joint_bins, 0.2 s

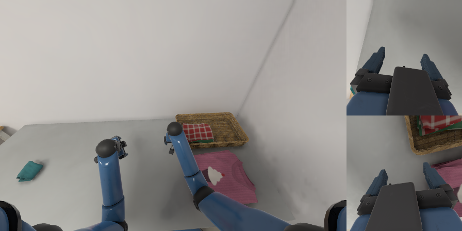R joints -27 24 103 -9 -110 23, 558 -9 962, 31 0 -95, 0 -100 0, 94. L joints 11 4 133 -3 -102 -72, 503 308 995, 55 15 -82, -70 -45 -55, 94. Torso joints 667. Base. Head 0 42. Camera 114 -1 1600, 74 0 -67, 0 -100 0

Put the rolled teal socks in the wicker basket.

128 128 128 128 128 128 254 128 128 128 128 128 128 255 128 124 160 129 128 128
